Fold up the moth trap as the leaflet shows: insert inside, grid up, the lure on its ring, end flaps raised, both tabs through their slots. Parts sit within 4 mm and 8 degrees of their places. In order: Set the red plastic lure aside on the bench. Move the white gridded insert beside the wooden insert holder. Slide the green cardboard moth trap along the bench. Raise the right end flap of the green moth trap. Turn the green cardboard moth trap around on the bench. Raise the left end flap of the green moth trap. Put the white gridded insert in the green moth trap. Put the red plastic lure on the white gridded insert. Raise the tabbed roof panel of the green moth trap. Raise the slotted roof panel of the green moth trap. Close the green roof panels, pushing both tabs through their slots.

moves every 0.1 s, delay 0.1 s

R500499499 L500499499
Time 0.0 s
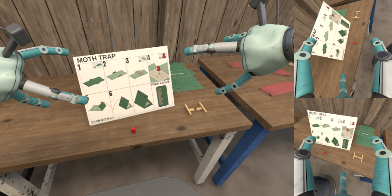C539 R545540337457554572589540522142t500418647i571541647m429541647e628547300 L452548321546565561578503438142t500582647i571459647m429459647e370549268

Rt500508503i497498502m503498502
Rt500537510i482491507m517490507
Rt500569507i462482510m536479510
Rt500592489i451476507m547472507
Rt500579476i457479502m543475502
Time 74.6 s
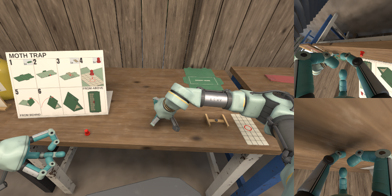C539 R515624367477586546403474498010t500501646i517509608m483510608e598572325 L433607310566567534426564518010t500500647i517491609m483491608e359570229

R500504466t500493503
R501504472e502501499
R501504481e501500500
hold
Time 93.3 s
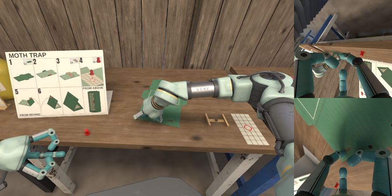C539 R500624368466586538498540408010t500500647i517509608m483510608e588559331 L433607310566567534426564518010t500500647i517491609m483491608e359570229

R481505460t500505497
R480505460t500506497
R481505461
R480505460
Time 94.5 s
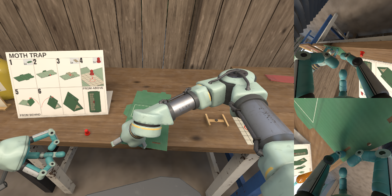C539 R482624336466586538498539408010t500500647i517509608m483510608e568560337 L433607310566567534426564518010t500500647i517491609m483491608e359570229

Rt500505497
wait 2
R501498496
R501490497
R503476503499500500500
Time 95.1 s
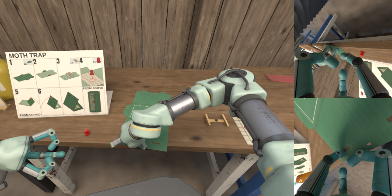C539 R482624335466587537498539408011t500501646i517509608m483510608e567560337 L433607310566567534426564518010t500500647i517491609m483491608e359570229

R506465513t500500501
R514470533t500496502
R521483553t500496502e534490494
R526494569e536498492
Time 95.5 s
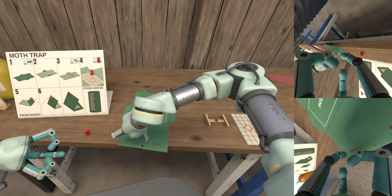C539 R485615341466587537498538408011t500502646i517509608m483510608e571555336 L433607310566567534426564518010t500500647i517491609m483491608e359570229

R529499577e532501492
R530500579
R530500579
R530500579
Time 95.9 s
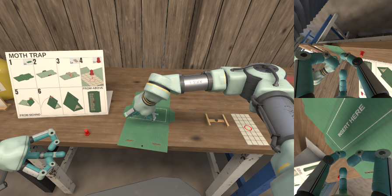C539 R492615362466587536498538407010t500501646i517509608m483510608e581555333 L433607310566567534426564518010t500500647i517491609m483491608e359570229

R530500579
R530500579
R529500579
R529500575
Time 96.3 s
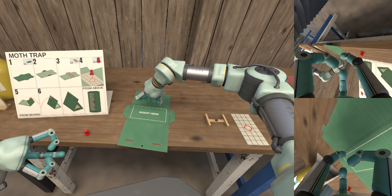C539 R502616392466587536498537407010t500501646i517509608m483510608e582556333 L433607309566567534426564518010t500500647i517491609m483491608e359570228

R527500571
R523500559
R517499545
R511499527
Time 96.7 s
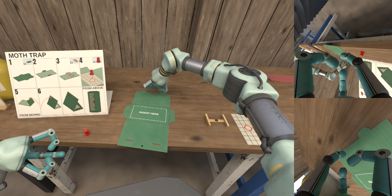C540 R511616415466587536498538407010t500501646i517509608m483510608e573559335 L433607309566567534426564518010t500500647i517491609m483491608e359570228

R506499513
hold
hold
hold
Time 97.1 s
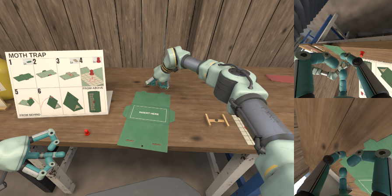C539 R512616420466587537498538408010t500501646i517509608m483510608e567559336 L433607309566567534426564518010t500500647i517491609m483491608e359570228

hold
hold
hold
R501499498
R502499497
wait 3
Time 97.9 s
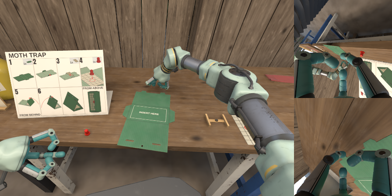C539 R513616420466587537498538408010t500501646i517509608m483510608e567560336 L433607309566567534426564518010t500500647i517491609m483491608e359570228

R501507496
R500515492
R500520491
R500518492
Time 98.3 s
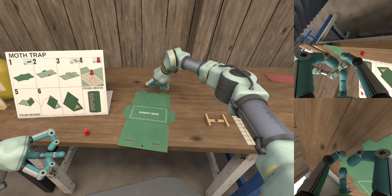C539 R513618419466587537498538408010t500501646i517509608m483510608e568561336 L433607309566567534426564518010t500500647i517491609m483491608e359570228

R501515495
R501511496
R501506498
R501504497
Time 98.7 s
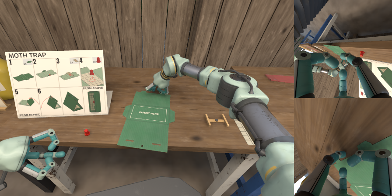C539 R512624417466586537498538408010t500501646i517509608m483510608e569564336 L433607309566567534426564518010t500500647i517491609m483491608e359570228

R500504495
R500504491t500500501
R500504488
R501504485
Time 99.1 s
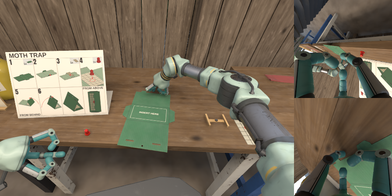C539 R512624417466586538497539408011t500499647i517509608m483510608e570564336 L433607310566567534426564518010t500500647i517491609m483491608e359570229

R504504482t500504498
R507504478
R510504476
R511504475t500507496
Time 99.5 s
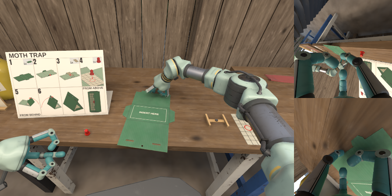C539 R513624413466586538498540408013t500496649i517509608m483510608e576563334 L433607310566567534426564518010t500500647i517491609m483491608e359570229

R512504475t500507496
R512504474t500508495
R512504474
R512504474t500507496
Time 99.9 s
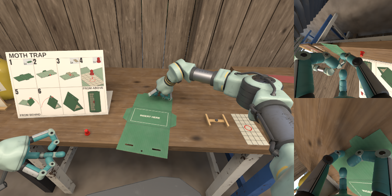C539 R516624405466586538498540408011t500498647i517509608m483510608e585563332 L433607310566567534426564518010t500500647i517491609m483491608e359570229

R512504475
R512504475
R512504475
R512504475t500504498e517498492
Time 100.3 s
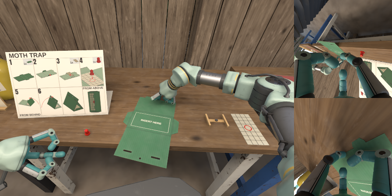C539 R519624399466586538498539408010t500501646i517509608m483510608e592562329 L433607310566567534426564518010t500500647i517491609m483491608e359570229

R511504476e516497492
R510504479t500504499
R507504485
Rt500503499
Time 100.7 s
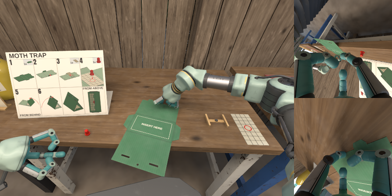C539 R522624391466586538498539408010t500501646i517509608m483510608e598561326 L433607310566567534426564518010t500500647i517491609m483491608e359570229

hold
hold
hold
R504504491
R506504486
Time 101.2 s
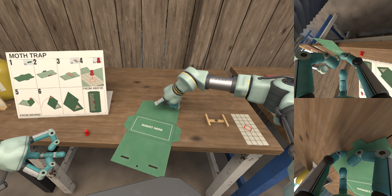C539 R523624389465586538498539408010t500500647i517509608m483510608e599561326 L433607310566567534426564518010t500500647i517491609m483491608e359570229

R507504481t500504497
R507504480
R507504479
R507504479
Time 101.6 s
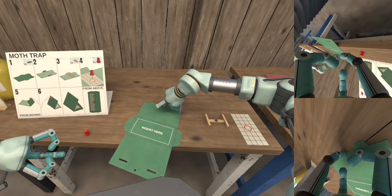C539 R525624384466586538498539408010t500501646i517509608m483510608e602561324 L433607310566567534426564518010t500500647i517491609m483491608e359570229

R508504480
R507504480
R507504481t500503499
R507504482
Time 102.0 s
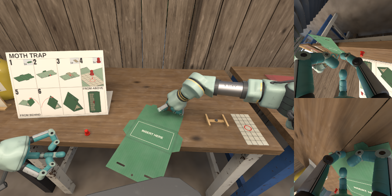C539 R527624379466586538498539408010t500500646i517509608m483510608e606561321 L433607310566567534426564518010t500500647i517491609m483491608e359570229

R505504486
R504504491
hold
hold
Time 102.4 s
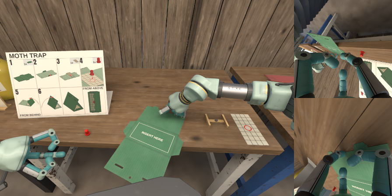C539 R528624375465586538498539408010t500499647i517509608m483510608e609561320 L433607310566567534426564518010t500500647i517491609m483491608e359570229

Rt500505497
Rt500506497
R502502496 L505499505500502501500
R502498495 L513501514501506504500
R501489495 L525503528502511507500
R501476497 L536505541503515510500
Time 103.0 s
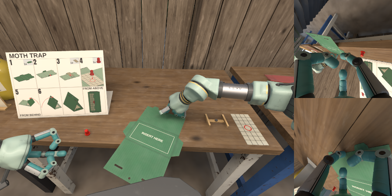C539 R528624375466586538498539408010t500500647i517509608m483510608e609561319 L434607311566567533426564519010t500500647i517491609m483491608e360571232

R500465494496503503500t500499500 L544506551504518512500
R501463484489509507500t500496502 L549506556504521513500
R502469472482515512500 L551506558505522514500
R502478462476520517500e516497487 L552506558505522514500
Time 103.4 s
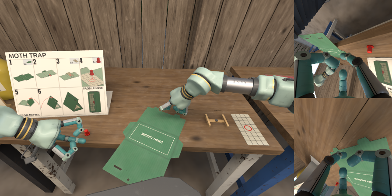C539 R528616372465587534494534406011t500503645i517509608m483510608e610557318 L447610326563574523424554537010t500500647i517491609m483491608e368577257

R502487455472523519500e520503483 L551506557505521514500
R502492452470525521500e523508479 L549506555504520513500
R502494451469525521500 L543505548504518512500
R501494451469525521500 L533503537504514509500
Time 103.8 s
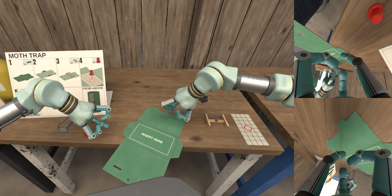C540 R528611361456587521470508405010t500501647i517509608m483510608e617557313 L461613342557581513428542555010t500500647i517491609m483491608e385574284

R501495451469525521500 L522501523503509506500
R501495450469525521500 L511500511
R501495453471524520500
R501495458474521517500 L500499501
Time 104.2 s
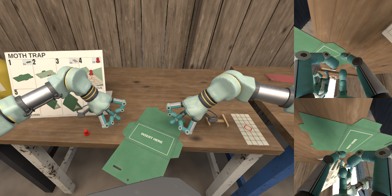C540 R528609342437578506445462425010t500500647i517509608m483510608e625561303 L472614355550586507434533568010t500500647i517491609m483491608e398570296

R500496469480516513500 L499499500
R500497482
hold
hold
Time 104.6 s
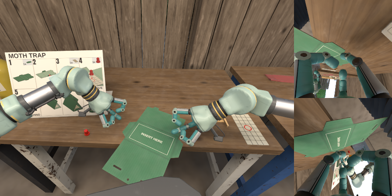C539 R528607332427568502441438448010t500500647i517509608m483510608e631562294 L472614355550587507434532568010t500500647i517491609m483491608e398570297

hold
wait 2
R499499499
R498499499
hold
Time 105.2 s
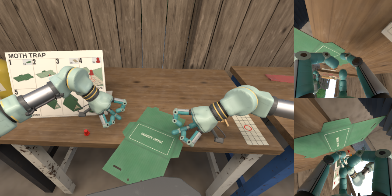C540 R528607331426567501441436451010t500500647i517509608m483510608e632562293 L472614355550587507434532568010t500500647i517491609m483491608e398570296

hold
L499498498
hold
hold
L499499499 B499500499
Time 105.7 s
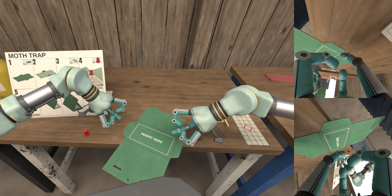C540 R528607331426567501441436451010t500500647i517509608m483510608e632563294 L472614355550587507434532568010t500500647i517491609m483491608e398570296

B495501490
B487502473
R500498497 B478504455
B472505444
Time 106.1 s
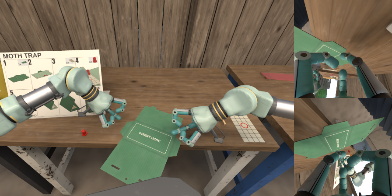C540 R528608330426567501441436451010t500500647i517509608m483510608e632562292 L472615354550586507434533568010t500500647i517491609m483491608e399570295

B470506440
B472506442
B477505452
B485503468
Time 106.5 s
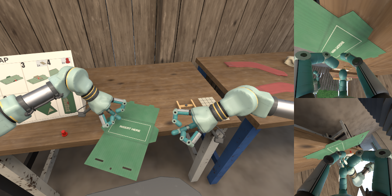C539 R528607331426567502441436451010t500500647i517509608m483510608e631563294 L471614355549587507434532568010t500500647i517491609m483491608e397570297

hold
hold
hold
hold
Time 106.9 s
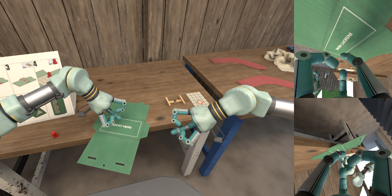C539 R527607332426567501441436451010t500500647i517509608m483510608e631563295 L471614356550587507434532568010t500500647i517491609m483491608e398570298

hold
hold
hold
hold
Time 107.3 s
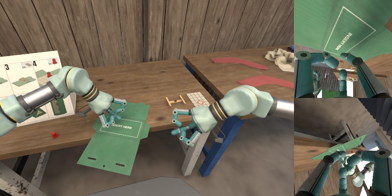C539 R528607331426567501441436451010t500500647i517509608m483510608e632563294 L472614355550587507434532568010t500500647i517491609m483491608e398570296

hold
hold
hold
R490508505500503500500 L502508498
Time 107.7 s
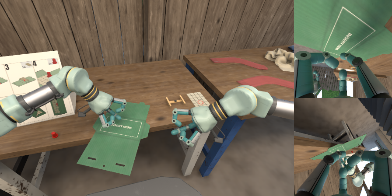C540 R528607331426567501441436451010t500500647i517509608m483510608e632563294 L472614355550586507434532568010t500500647i517491609m483491608e398570296

R480519512500506500500 L504518498500501500500
R468531520500510500500 L504525499
R461538525500512500500 L502525499
R460542525500513500500 L500519499
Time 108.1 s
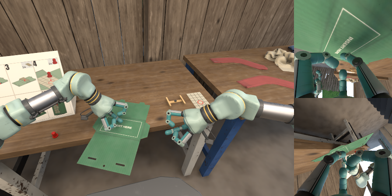C539 R521614336426567506438436455010t500500647i517509608m483510608e628566298 L473620355550587506435532568010t500500647i517491609m483491608e399572296

R462541523501511500500 L499514498
R468535517501508500500 L499508498
R473527512
R477515508 L500503498
